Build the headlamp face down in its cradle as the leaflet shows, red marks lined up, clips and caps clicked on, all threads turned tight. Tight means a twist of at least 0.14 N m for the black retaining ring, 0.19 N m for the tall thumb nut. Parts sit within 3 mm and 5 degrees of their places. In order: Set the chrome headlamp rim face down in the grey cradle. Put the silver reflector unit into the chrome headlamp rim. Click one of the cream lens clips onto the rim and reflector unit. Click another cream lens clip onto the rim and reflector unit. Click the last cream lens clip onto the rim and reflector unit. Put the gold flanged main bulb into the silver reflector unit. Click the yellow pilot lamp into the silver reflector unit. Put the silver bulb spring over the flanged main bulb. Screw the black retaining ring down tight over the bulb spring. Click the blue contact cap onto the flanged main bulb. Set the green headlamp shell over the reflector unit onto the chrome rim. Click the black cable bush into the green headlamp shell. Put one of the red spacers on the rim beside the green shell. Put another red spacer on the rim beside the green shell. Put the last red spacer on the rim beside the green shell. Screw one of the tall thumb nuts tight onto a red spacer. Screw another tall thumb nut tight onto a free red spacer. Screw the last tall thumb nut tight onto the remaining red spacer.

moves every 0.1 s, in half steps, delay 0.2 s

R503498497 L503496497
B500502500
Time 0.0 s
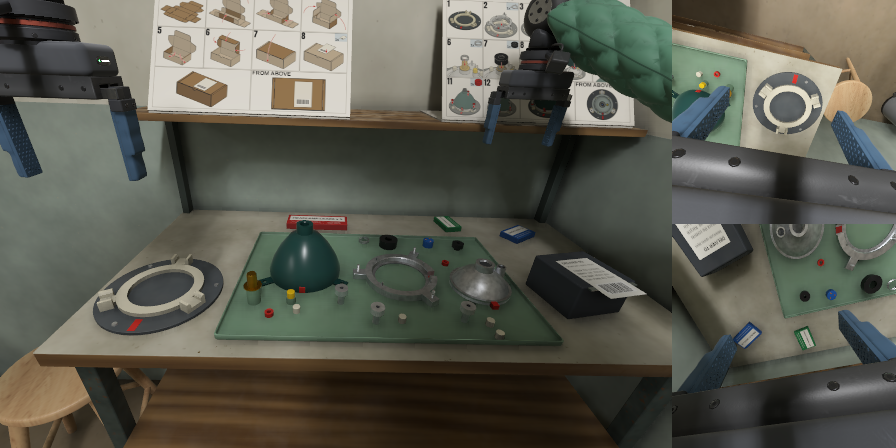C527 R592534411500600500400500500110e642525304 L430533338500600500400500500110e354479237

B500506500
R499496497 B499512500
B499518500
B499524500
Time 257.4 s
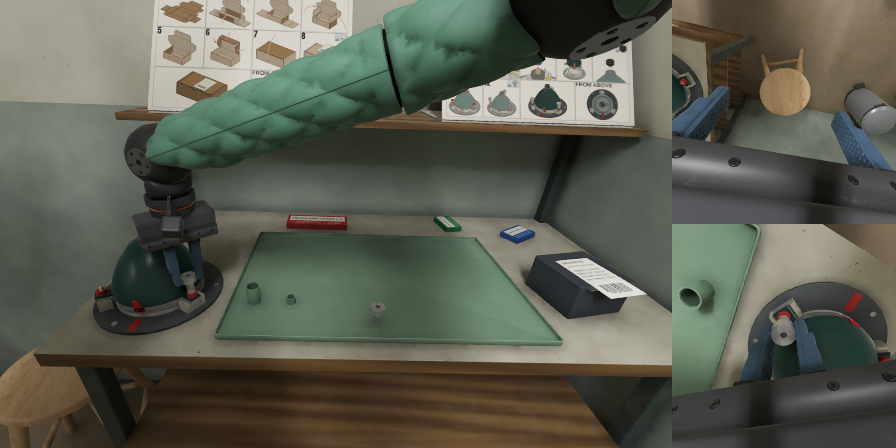C527 R439588364500600501416500445023e550484325 L336533333500600500400500501110e259479233

R504498493498616499500e494546479
R504498493500614500500e494546479
R504498495500616500500e492546479
R504498495498616499500
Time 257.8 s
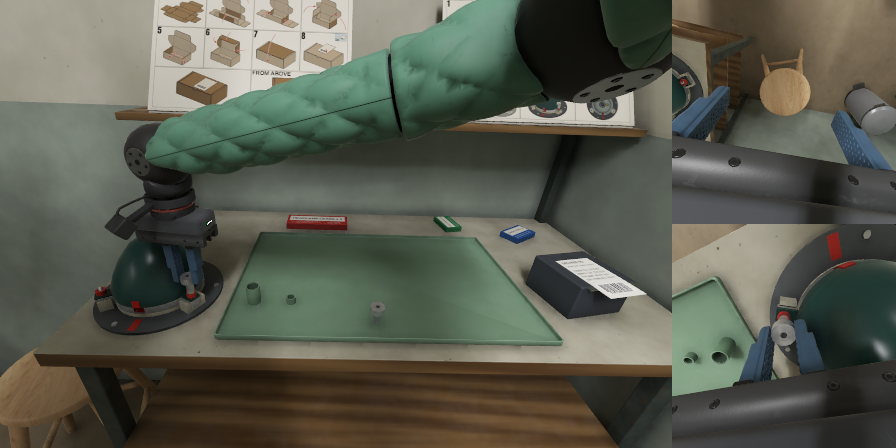C527 R439588363500600500403500524023e552492320 L336533333500600500400500501110e259479233

R505498497498610499500e488544477
R505498497500572500500
hold
hold
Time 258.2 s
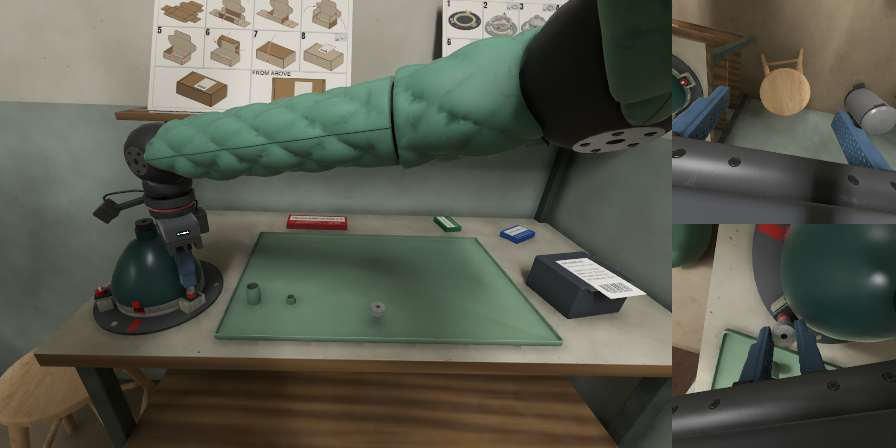C527 R439588363500600500447500585024e552501315 L336533333500600500400500501110e259479233

hold
R504498495501544498500
R504498495501580498500e486534485
R502498494500562500500
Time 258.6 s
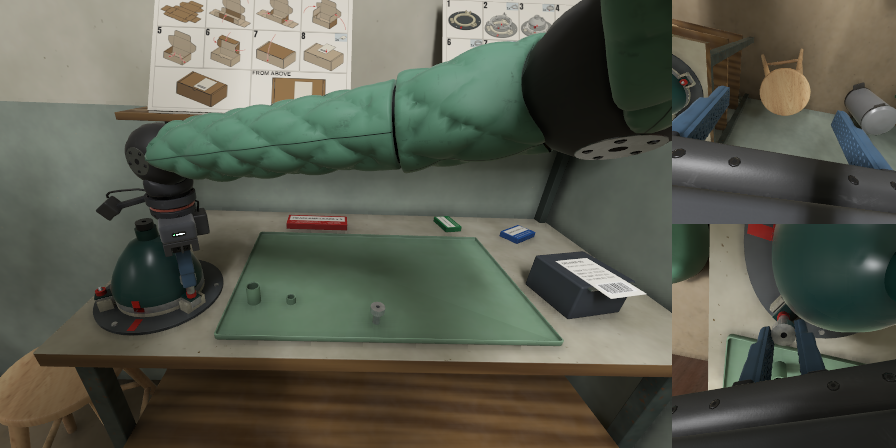C527 R439588363500600500454500589024e553502314 L336533333500600500400500501110e259479233

R501498496500526500500
hold
hold
R503498497498502499510
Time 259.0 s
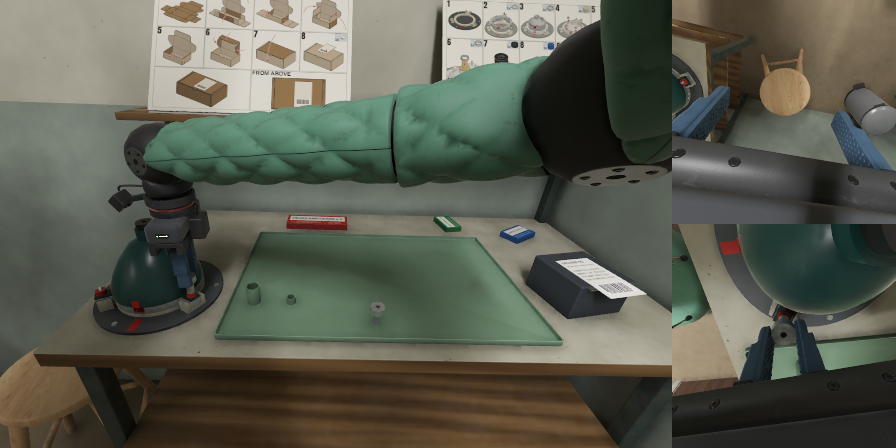C527 R439588363500600500488500599023e552507311 L336533333500600500400500501110e259479233

R503498497498502499507
hold
hold
hold
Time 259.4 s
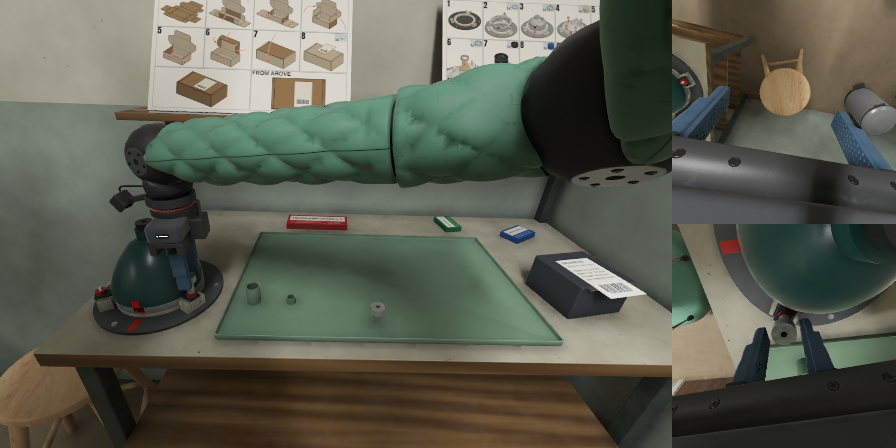C527 R439588363501600500489500599033e552507311 L336533333500600500400500501110e259479233

hold
hold
hold
R499498497
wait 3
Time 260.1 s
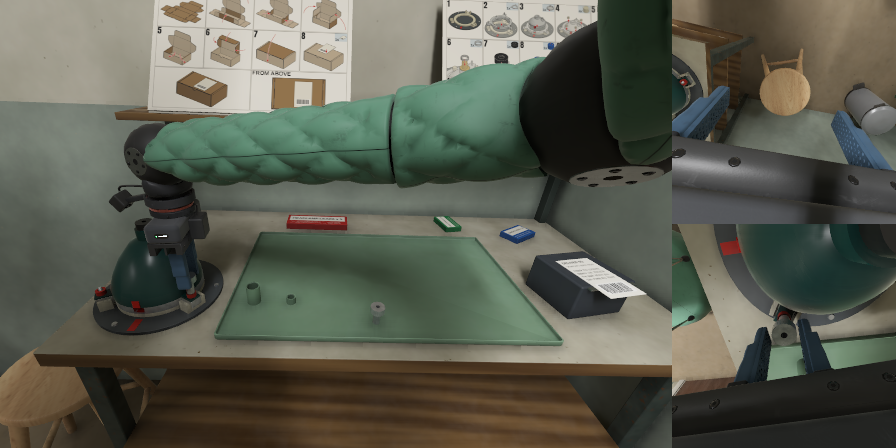C527 R439588363501600499489501599030e552507311 L336533333500600500400500501110e259479233

R503480499501500503500
R507464498501496503500
R537460495502482501500e527472507
R570468491501466496500e550460501
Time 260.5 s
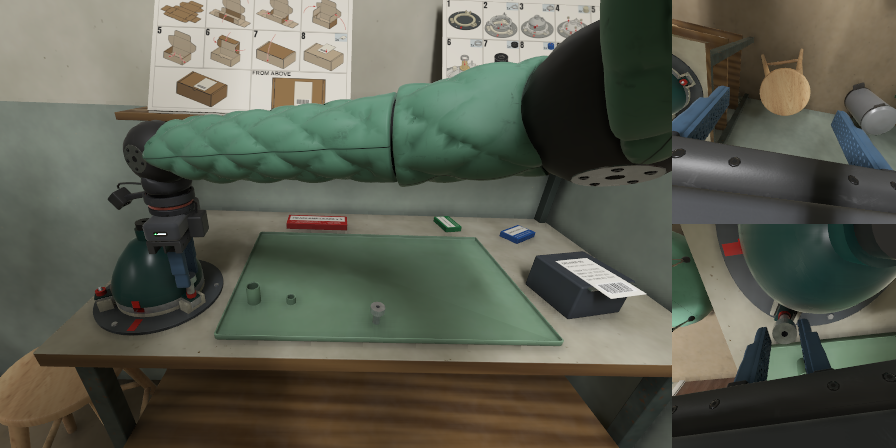C527 R439585363500600500488500599030e552507311 L336533333500600500400500501110e259479233

R597480491502452494500e568458490
R612494490502444494507e575458482
R619500490502442494500e579458475
R619500488504440495500e579456471
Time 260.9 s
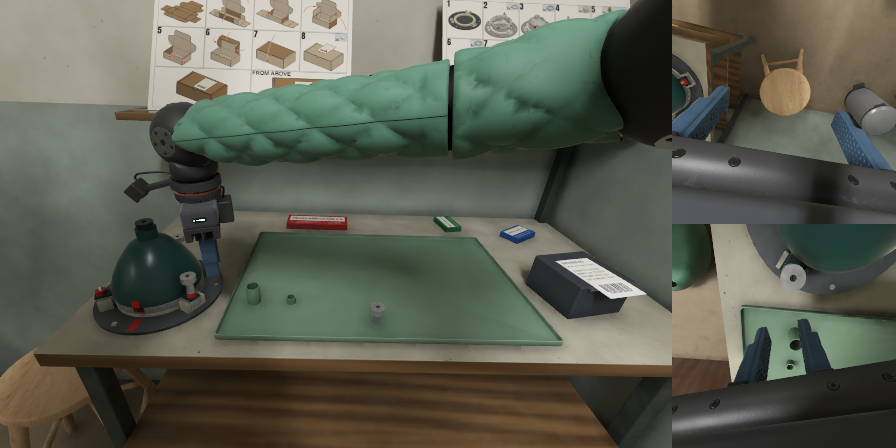C527 R454580362502600502462499593030e564499311 L336533333500600500400500501110e259479233

R619500490504440495500e580454467
R617502489504442495500e575458463
R619502490503440497500e574456459
R617500489503440497500e574456454
